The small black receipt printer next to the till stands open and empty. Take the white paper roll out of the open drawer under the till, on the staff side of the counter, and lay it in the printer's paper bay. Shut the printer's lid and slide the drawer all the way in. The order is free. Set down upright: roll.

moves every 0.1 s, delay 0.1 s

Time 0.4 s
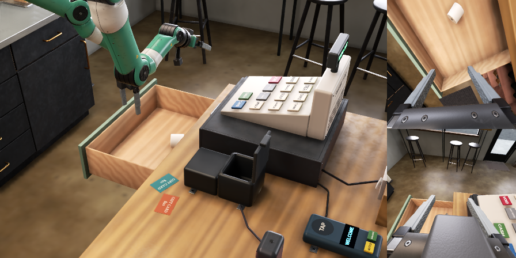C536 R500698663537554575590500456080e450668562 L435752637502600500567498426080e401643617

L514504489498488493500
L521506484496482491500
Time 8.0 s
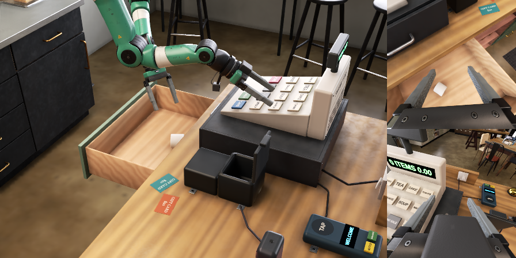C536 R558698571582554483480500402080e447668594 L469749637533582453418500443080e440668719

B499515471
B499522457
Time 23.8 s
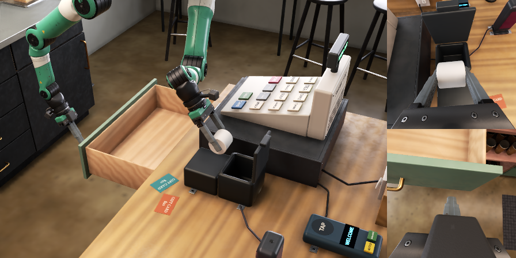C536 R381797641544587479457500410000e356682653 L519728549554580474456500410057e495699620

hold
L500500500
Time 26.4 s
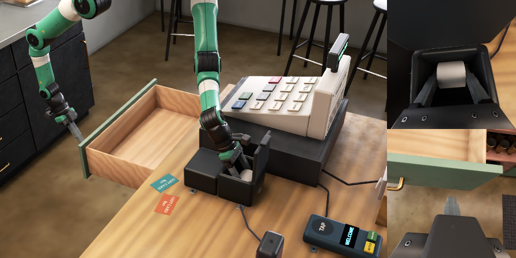C536 R381797641544587479457500410000e356682653 L540760538548585476456500410057e507690610

hold
hold
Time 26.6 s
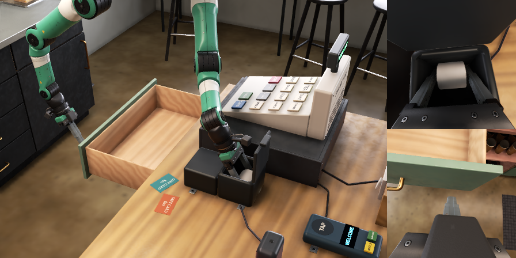C536 R381797641544587479457500410000e356682653 L541761537548585476456500410066e507689609

R500500500 L499498501
R505500498 L498493501
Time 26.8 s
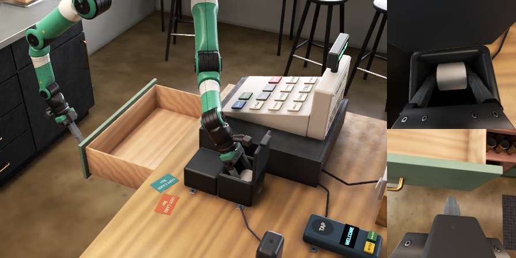C536 R381797641544587479457500410000e356682653 L541761538548585476456500410066e507689609

R511500495 L497487501
R520499491 L494475502500500499500
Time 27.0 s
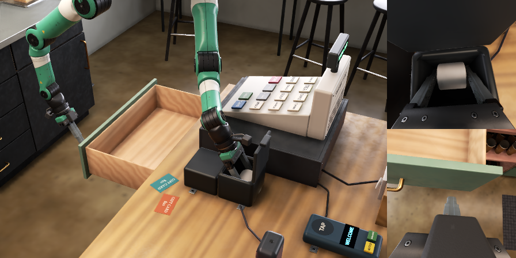C536 R382797641544587479457500410000e356682653 L541759538548585476456500410066e507690610

R528499487499501499500 L492463504
R536499483499501498500 L490451505
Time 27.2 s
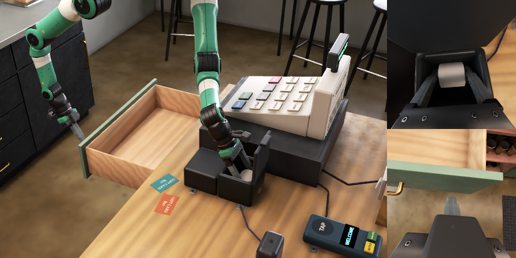C536 R386797639544587479456500410000e356682653 L539754538548584476456500410066e506692612

R542500480498500496500 L490443506499499498489
R550500476498500495500 L492436505
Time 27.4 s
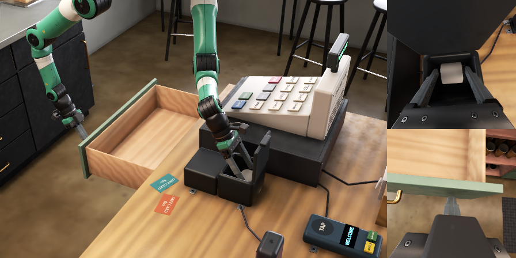C536 R391797636544587478456500410000e357682653 L538746539549584476456500410060e505694614

R559500471497500494500 L494432504499500498478
R566500468497500493500 L497427502499500498500
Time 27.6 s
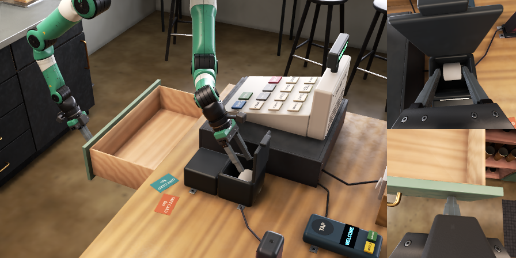C536 R399797632547585477456500410000e358684652 L536736540549583475456499410041e505694614

R568500467497500493500 L499427501500500498482
R568500467497500493500 L503431499
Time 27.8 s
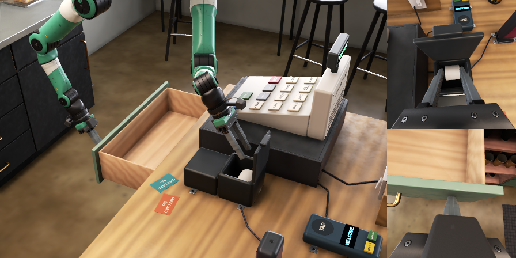C536 R409797627550583476456500410000e360688651 L536724540550583474456499410024e504692612

R569499467497500493500 L511438495500499499485
R570499467496500493500 L527453487500499499500
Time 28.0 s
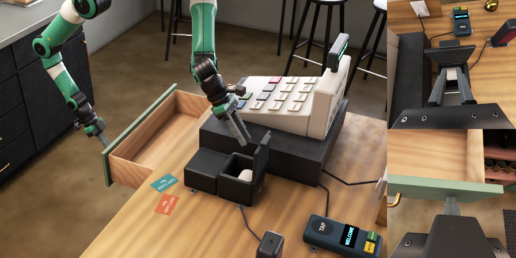C536 R420797622552581475456500410000e364692649 L537714540551582475456500410009e504688608

R569499467496500493500 L541469481500499499491
R569499467496500493500 L549489477
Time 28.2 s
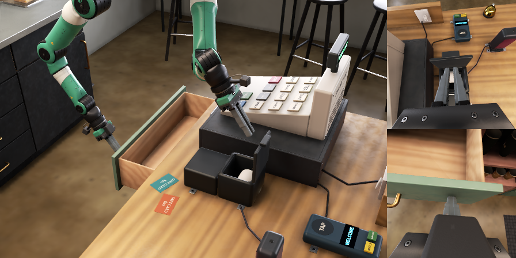C536 R430797617555579473456500410000e368696648 L542708537551582475456500410000e507684605

R568499468497500493500 L549504478
R567499468497500493500 L538518483
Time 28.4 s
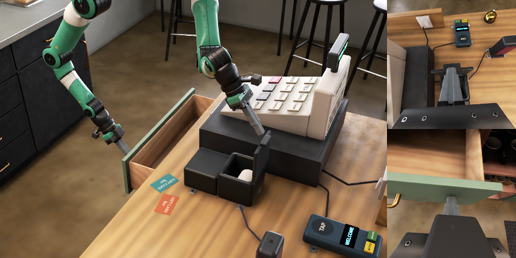C536 R441797612558577471456500410000e373700646 L550707533551582476457500410000e511680602

R566499469497500494500 L522526490
R565499469497500494500 L499523500
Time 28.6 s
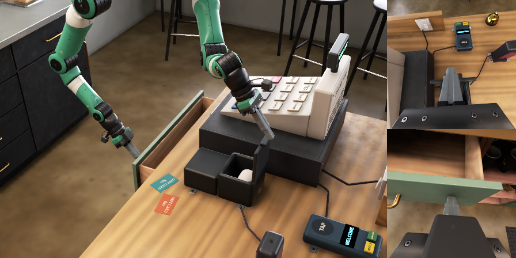C536 R451797607560574470456500410000e379704643 L555711531551582476457500410000e514678602

R563499470497500494500 L479516510
R555499474497500495500 L464510517
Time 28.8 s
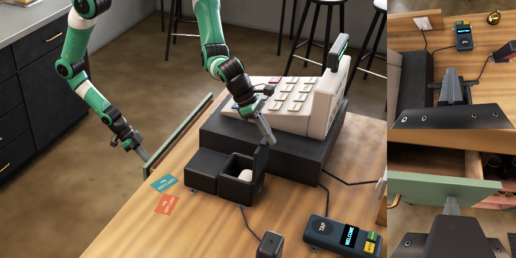C536 R461797602562572469456500410000e385708640 L553713532552582475457500410000e513681603

R546499479498500496500 L456511522
R536500483 L453513523
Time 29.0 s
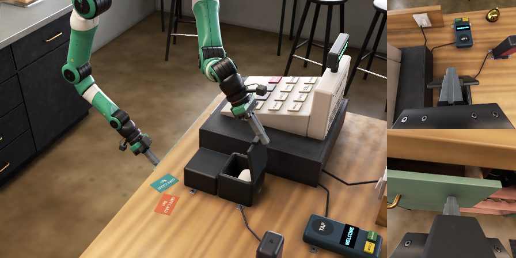C536 R469797598564570469456500410000e390711637 L546715535551582475456500410000e509685606

R530500486499500498500 L454517523
R527500487 L456523522
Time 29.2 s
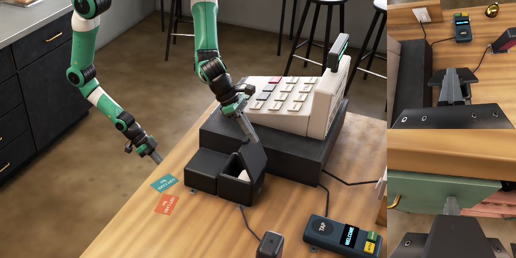C536 R474797596565569468456500410000e394712635 L539717538551582475456500410000e505689609

R524500489 L459529520
R519500491 L463534518
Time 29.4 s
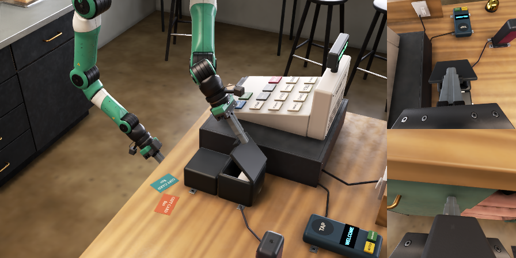C536 R478797594565569468456500410000e397713633 L532722542552582475456500410000e502693612

R514500494 L469537515
L476535512
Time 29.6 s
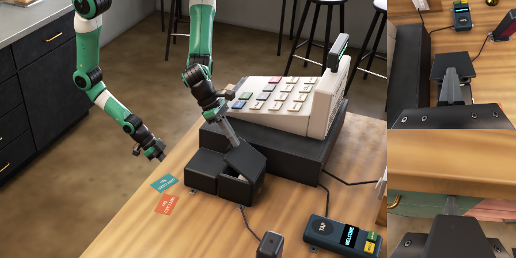C536 R481797593565568468456500410000e399713632 L527727544552582475456500410000e499696616

L483531509
R503500498 L490525505
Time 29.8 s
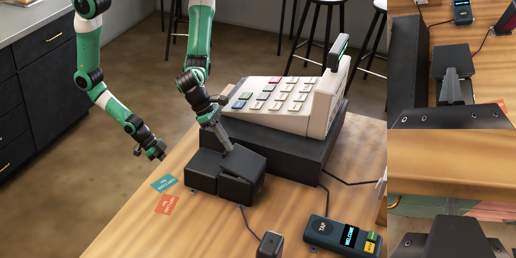C536 R481797593565569468456500410000e400713632 L523733546552582475456500410000e498698618

L495521503
L497516502
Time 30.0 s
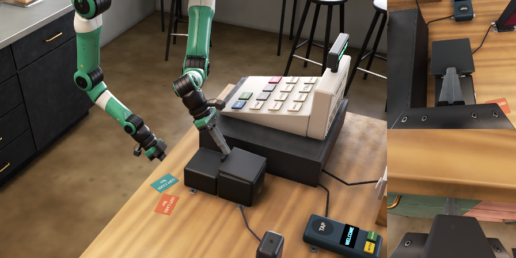C536 R481797593565569468456500410000e400713632 L522736547552582475457500410000e497698619

L498513501
L498512501501501501500
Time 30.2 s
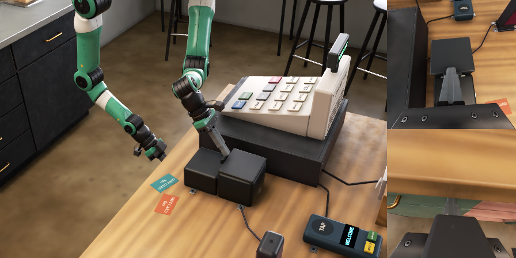C536 R481797593565569468456500410000e399713632 L522737547552581475457500410000e497699620

hold
hold
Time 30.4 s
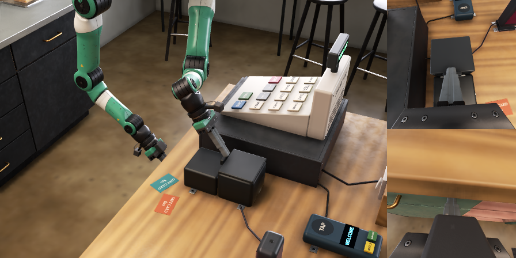C536 R481797593565569468456500410000e399713632 L522737547553581474457500410000e497699620

hold
R496498502500500500500 L498505501
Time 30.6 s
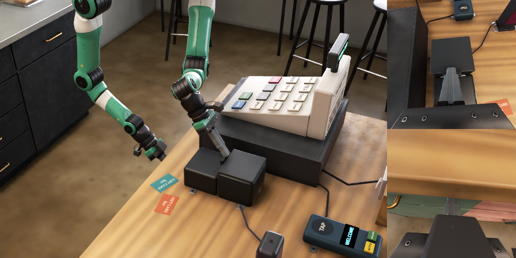C536 R481797593565569468456500410000e399713632 L522737547553581474457500410000e497699620

R488497506500500501521 L498500501501501502516
R475494512501500502500 L496490502
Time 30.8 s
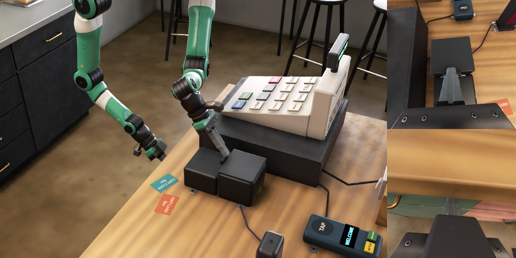C536 R480796593565569468456500410000e398713633 L522737547553581475456500410000e497699620

R462494518501500503540 L493479504500500500540
R459492519501500502540 L489469504499500499535
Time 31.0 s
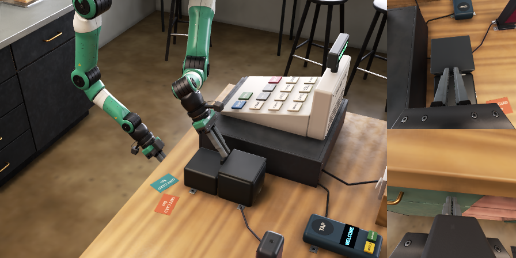C536 R475796595564570469456500410016e394712635 L521735547552582475456500410025e497699620

R462492518501500501540 L487466506499500498540
R470494514501500500540 L485469507499500497532
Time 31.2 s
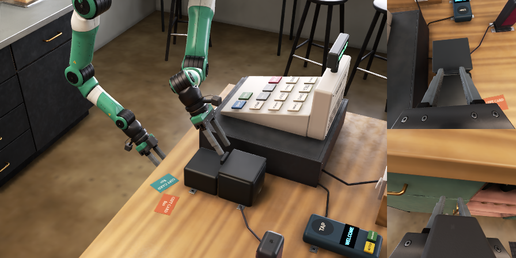C536 R468794598563571469456500410045e388710638 L519729548553581474456500410053e496698620

R478496510500500500535 L485473508499500497526
R488497506 L488479506
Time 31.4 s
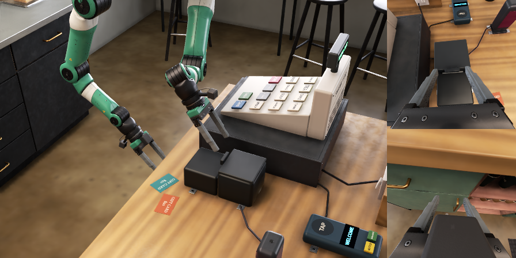C536 R464793600563571469456500410074e385708640 L517725549554580473456500410080e494698619

L491485504
hold
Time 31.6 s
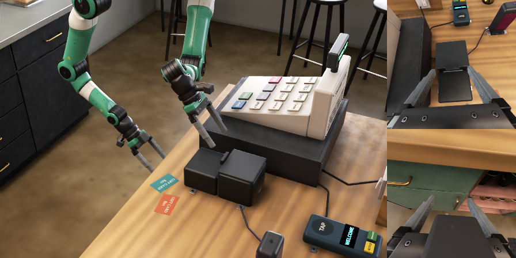C536 R463793601563571469456500410080e384708640 L515722550555579473456500410079e493698619

R500500500 L498496501
hold
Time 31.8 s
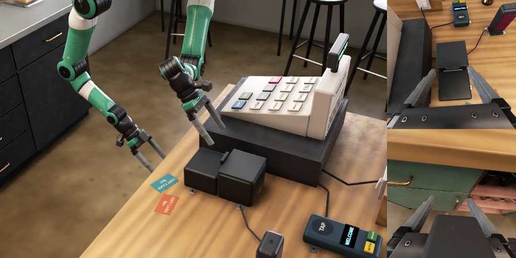C536 R463793601563571469456500410080e383707640 L514721550555579473456500410079e492697619

hold
hold
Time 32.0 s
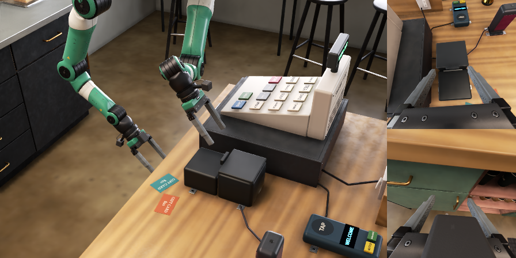C536 R463793601563571469456500410080e383707640 L514721551555579473456500410079e492697619

hold
hold
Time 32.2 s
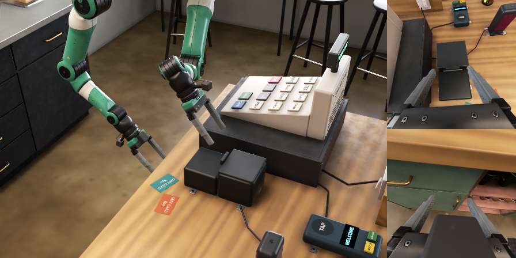C536 R463793601563571469456500410080e383707640 L514721551555579473456500410079e492697619

hold
hold
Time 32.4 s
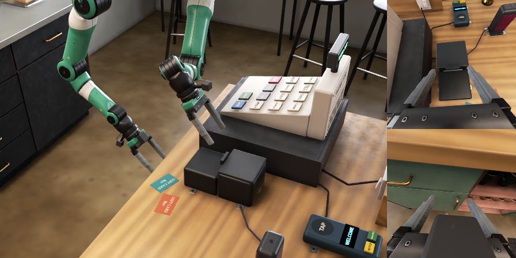C536 R463793601563571469456500410080e383707640 L514721550555579473456500410079e492697619

hold
hold
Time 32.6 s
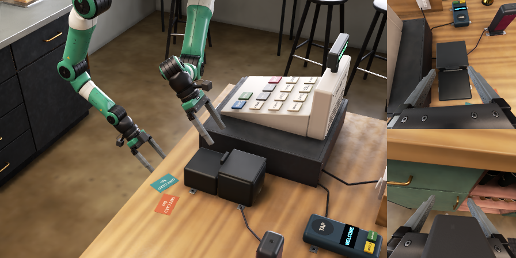C536 R463793601563571469456500410080e383707640 L514721550555579473456500410079e492697619

hold
hold
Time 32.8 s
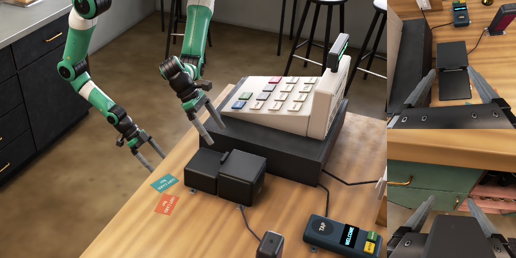C536 R463793601563571469456500410080e383707640 L514721550555579473456500410079e492697619

hold
hold
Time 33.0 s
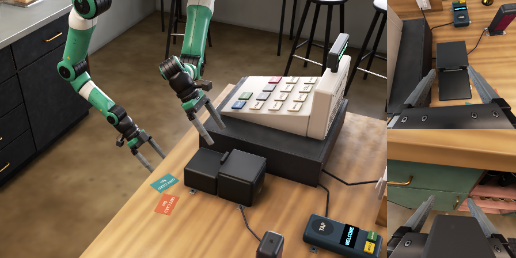C536 R463793601563571469456500410080e383707640 L514721550555579473456500410079e492697619

hold
hold
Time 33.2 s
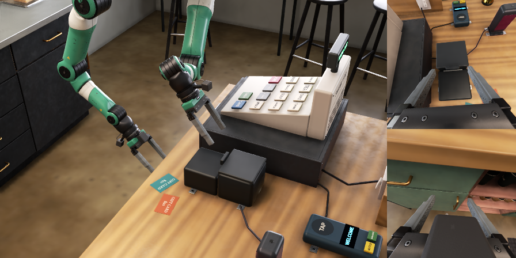C536 R463793601563571469456500410080e383707640 L514721550555579473456500410079e492697619

done
